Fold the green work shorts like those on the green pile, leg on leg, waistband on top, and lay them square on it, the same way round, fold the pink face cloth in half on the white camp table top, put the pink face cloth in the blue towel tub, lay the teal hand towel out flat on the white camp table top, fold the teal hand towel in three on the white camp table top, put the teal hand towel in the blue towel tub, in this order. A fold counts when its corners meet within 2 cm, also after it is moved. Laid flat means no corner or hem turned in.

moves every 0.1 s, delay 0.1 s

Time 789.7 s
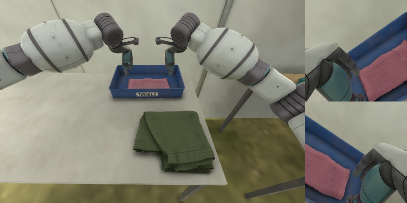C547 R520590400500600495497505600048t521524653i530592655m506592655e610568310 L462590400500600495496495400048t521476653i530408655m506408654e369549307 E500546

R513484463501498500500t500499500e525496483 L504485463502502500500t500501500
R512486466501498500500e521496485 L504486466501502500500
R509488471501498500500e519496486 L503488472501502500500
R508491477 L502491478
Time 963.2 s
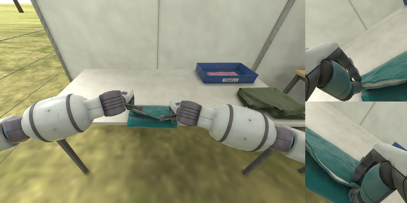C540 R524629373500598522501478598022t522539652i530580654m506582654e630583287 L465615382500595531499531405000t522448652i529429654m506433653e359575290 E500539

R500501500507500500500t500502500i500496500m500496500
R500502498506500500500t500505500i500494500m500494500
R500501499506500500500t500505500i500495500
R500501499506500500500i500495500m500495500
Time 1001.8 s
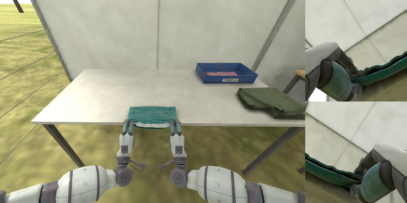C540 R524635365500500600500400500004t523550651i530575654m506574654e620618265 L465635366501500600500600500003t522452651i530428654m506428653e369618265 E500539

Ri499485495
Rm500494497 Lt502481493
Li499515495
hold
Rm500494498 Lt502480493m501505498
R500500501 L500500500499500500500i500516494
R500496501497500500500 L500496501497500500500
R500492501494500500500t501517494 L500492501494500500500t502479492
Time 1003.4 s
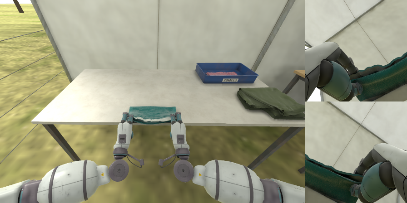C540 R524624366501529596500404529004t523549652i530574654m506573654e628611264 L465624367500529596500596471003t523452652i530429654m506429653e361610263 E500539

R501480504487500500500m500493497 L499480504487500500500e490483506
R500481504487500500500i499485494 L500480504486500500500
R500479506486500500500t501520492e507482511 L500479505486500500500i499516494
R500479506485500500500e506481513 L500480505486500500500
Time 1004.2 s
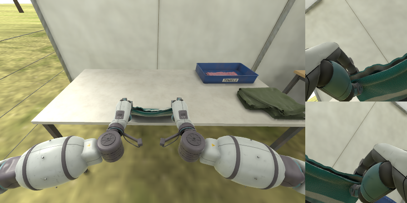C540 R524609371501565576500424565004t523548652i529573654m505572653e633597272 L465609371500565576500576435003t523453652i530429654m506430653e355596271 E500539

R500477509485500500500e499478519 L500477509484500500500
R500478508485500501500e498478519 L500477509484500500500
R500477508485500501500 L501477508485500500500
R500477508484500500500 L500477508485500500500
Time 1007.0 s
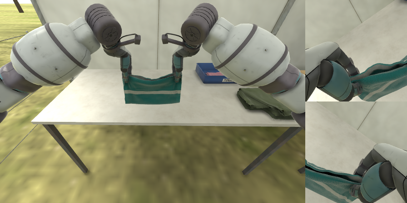C540 R524569382500600495501505600004t523547652i529572654m506571653e617560307 L465569383499600495499495400002t522453653i530430654m506430653e372558307 E500539

hold
hold
hold
hold
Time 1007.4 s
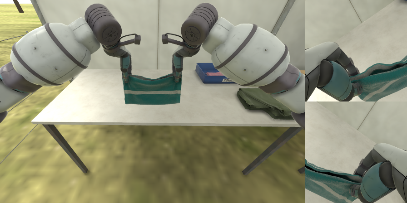C540 R524569382500600495501505600004t523547652i529572654m506571653e617560307 L465569383499600495499495400002t522453653i530430654m506430653e372558307 E500539

hold
hold
B501498500
B503495500
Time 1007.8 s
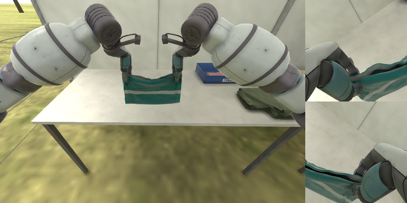C540 R524569382500600495501505600004t523547652i529572654m506571653e617560307 L465569383499600495499495400002t522453653i530430654m506430653e372558307 E500539

B504493500
L502500501499500500500 B505491500
B506489500
B508487500
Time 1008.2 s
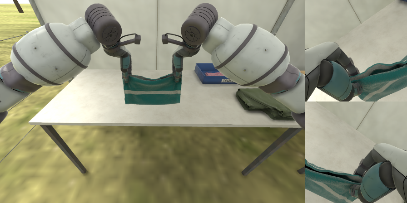C540 R524569382500600495501505600004t523547652i529572654m506571653e617560307 L465569383500600494499494400002t522453653i530430654m506430653e372558307 E500539

B509485500
B510483500
B510481501
B511479501
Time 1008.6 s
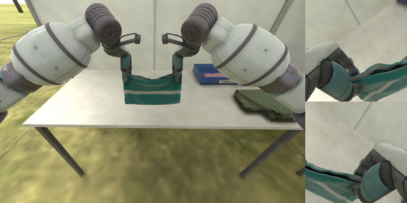C540 R524569382500600495501505600004t523547652i529572654m506571653e616560306 L465569383500600494499494400002t522453653i530430654m506430653e371558306 E500539

B513477500
B514475500
B515474500
B516472500
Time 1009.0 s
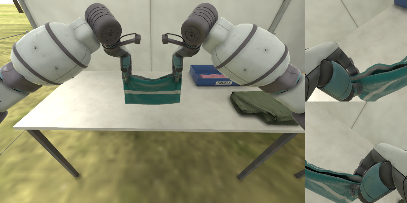C540 R524569382500600495501505600004t523547652i529572654m506571653e615560306 L465569383500600494499494400002t522453653i530430654m506430653e371558306 E500539

B517470500
B518469501
B518468501
B519466500
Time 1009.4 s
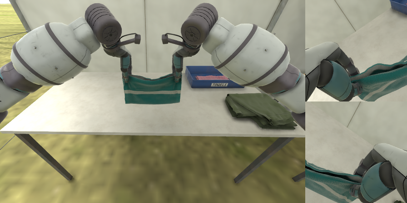C540 R524569382500600495501505600004t523547652i529572654m506571653e615560306 L465569383500600494499494400002t522453653i530430654m506430653e370558306 E500539

B520465500
B521464500
B521463501
B521462501
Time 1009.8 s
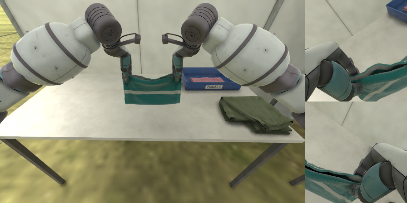C540 R524569382500600495501505600004t523547652i529572654m506571653e615560306 L465569383500600494499494400002t522453653i530430654m506430653e370558306 E500539

B522461500
B522461500
B523460500
B523459501
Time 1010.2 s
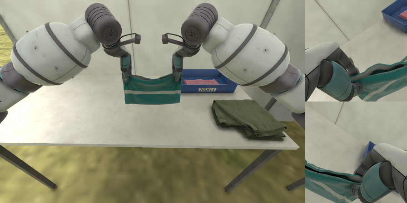C540 R524569382500600495501505600004t523547652i529572654m506571653e614560306 L465569383500600494499494400002t522453653i530430654m506430653e370558306 E500539

B523459501
B523459501
B524459500
B524458500
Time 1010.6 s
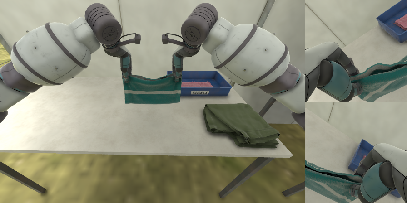C540 R524569382500600495501505600004t523547652i529572654m506571653e614560306 L465569383500600494499494400002t522453653i530430654m506430653e370558306 E500539

B523458500
B523459500
B523460500
B523460501
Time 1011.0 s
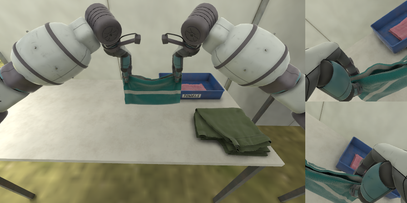C540 R524569382500600495501505600004t523547652i529572654m506571653e614560306 L465569383499600494499494400002t522453653i530430654m506430653e369558306 E500539

B523460501
B522461501
B522461500
B521462500
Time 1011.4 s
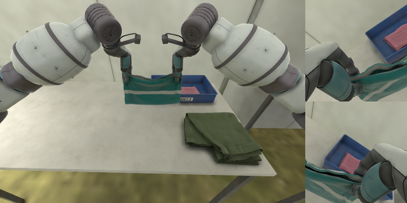C540 R524569382500600495501505600004t523547652i529572654m506571653e614560306 L465569383500600494499494400002t522453653i530430654m506430653e370558306 E500539

B521463500
B520465501
B519466501
B519467500
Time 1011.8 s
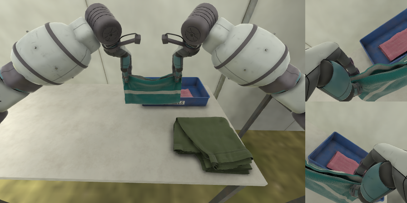C540 R524569382500600495501505600004t523547652i529572654m506571653e615560306 L465569383499600494499494400002t522453653i530430654m506430653e370558306 E500539

B518468500
B517470500
B516471500
B516473500
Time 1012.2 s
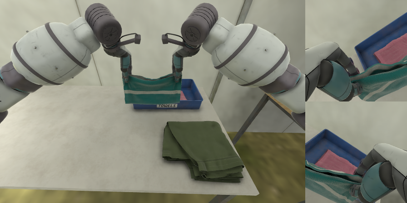C540 R524569382500600495501505600004t523547652i529572654m506571653e615560306 L465569383499600494499494400002t522453653i530430654m506430653e370558306 E500539

B515474501
B513476501
B512478500
R500499499 B511480500
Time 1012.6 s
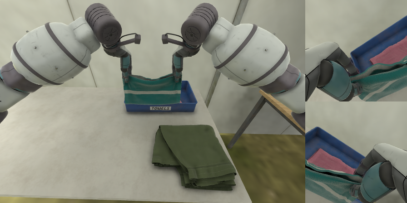C540 R524569382500600495501505600004t523547652i529572654m506571653e615560306 L465569383499600494499494400002t522453653i530430654m506430653e370558306 E500539

B511482500
B509484500
B508486500
B507488500
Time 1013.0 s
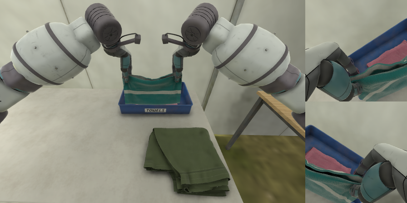C540 R524569382500600495501505600004t523547652i529572654m506571653e616560306 L465569383499600494499494400002t522453653i530430654m506430653e371558306 E500539

B506490500
B504492500
B503494500
hold
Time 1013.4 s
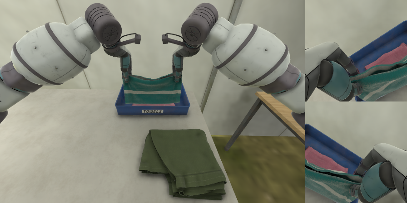C540 R524569382500600495501505600004t523547652i529572654m506571653e616560307 L465569383499600494499494400002t522453653i530430654m506430653e371558307 E500539

hold
hold
R498504499 L497504499
R497508500 L496508499
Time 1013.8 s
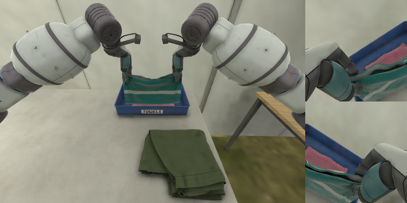C540 R524570382500600495501505600004t523547652i529572654m506571653e617560307 L465570383500600494499494400002t522453653i530430654m506430653e372558307 E500539

R496512500 L496511500
R496512500 L495511500
R496512500 L494512500
R496512500 L493513499
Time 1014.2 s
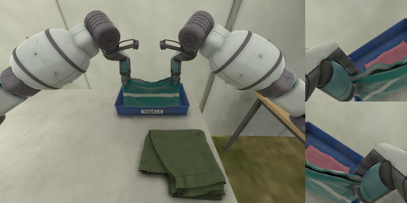C540 R523574382500600495501505600004t523547652i529572654m506571653e616562307 L463574382500600494499494400002t522453653i530430654m506430653e370560305 E500539

R495513499 L494513500
R495514499 L495513500
R496515500 L496514500
R498515500 L496515499
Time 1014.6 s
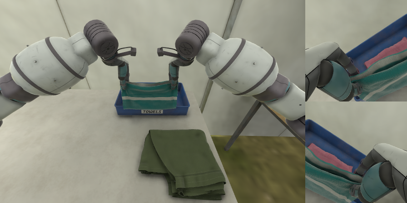C540 R520581382500600495501505600004t523547652i529572654m506571653e615566306 L460580382500600494499494400002t522453653i530430654m506430653e367564302 E500539

R499514500 L497514500
R499514501499500500500 L498514501
R499514505497500500500e498502501 L499514504498500500500
R500513509496500500500 L500514508496500500500e502500502
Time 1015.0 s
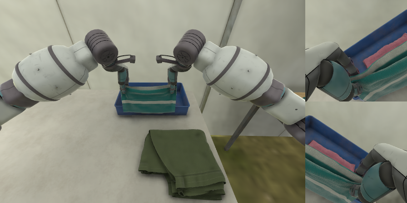C540 R520586382500600494501506600004t523547652i529572654m506571653e615569306 L459586383500600494499494400003t522453653i530430654m506430653e366566301 E500539

R501512514495500500500 L500513513496500500500e506500505
R500513516495500500500 L500513516496500500500e508502506
R500513518496500500500 L500514518495500500500
R500513518496500500500 L500513519495500500500
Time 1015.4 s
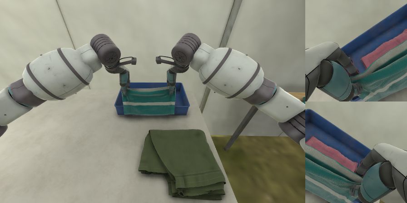C540 R520592388500599487501513599004t523547652i529572654m506571653e612569308 L459592388500599487499487401003t522453653i530430654m506430653e369567302 E500539

R501514518495500500500 L500513518495500500500
R501514517495500500500 L500513517496500500500
R500513516496500500500 L500514516496500500500
R500513516496500500500 L500514515495500500500
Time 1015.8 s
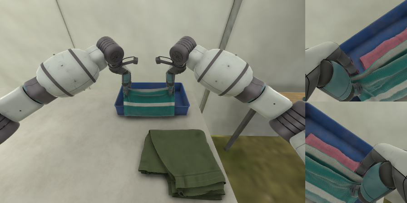C540 R520598395500598479501521598004t523547652i529572654m506571653e607570310 L460597395500598480499480402002t522453653i530430654m506430653e374568306 E500539

R500513516496500500500 L500514515495500500500
R500514516495500500500 L500514516496500500500
R501514516495500500500 L500514517496500500500
R500513516496500500500 L500513516495500500500
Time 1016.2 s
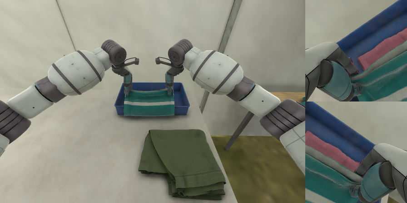C540 R520603401500596472501528596004t523547652i529572654m506571653e602571313 L460603402500596473499473404002t522453653i530430654m506430653e380569310 E500539

R500513516496500500500 L500513516495500500500
R500513515496500500500 L500513516496500500500
R501513515496501500500 L500513516496500500500
R500513515496500500500e485496507 L500513515496500500500e515496509
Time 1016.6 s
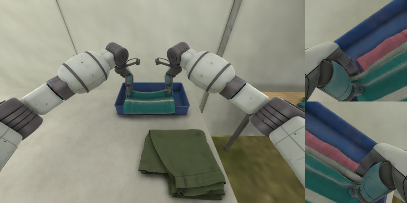C540 R520609408500594466501534594004t523547652i529572654m506571653e595571316 L460609408500594465499465406002t522453653i530430654m506430653e387570314 E500539

R500513515496500500500 L500512515496500500500
R500512515496500500500 L499511515496500501500
R500511514496500500500 L500512515496500501500
R500510515496500500500 L500512515497500500500
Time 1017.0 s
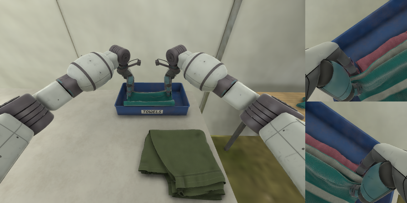C540 R520614414500591459501541591004t523547652i529572654m506571653e588570320 L460614415499591459499459409002t522453653i530430654m506430653e395569318 E500539

R501510514496500500500 L500511514497500500500
R500511513497500500500 L500510513496500500500
R500510512497500500500 L500509512497500500500
R500509512497500500500 L501509512497500500500
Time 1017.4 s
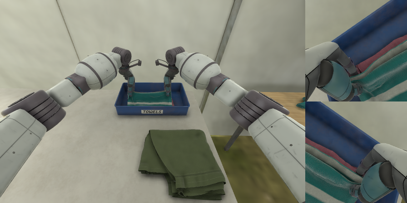C540 R520619420499589454501546589004t523547652i529572654m506571653e580569323 L460619420500588453499453412002t522453653i530430654m506430652e404568321 E500539

R500508512498500500500 L500508512497500501500
R500507512498500500500 L500508512498500501500
R500507511498500499500 L500507511498500500500
R500507510498500499500 L500507510498500500500
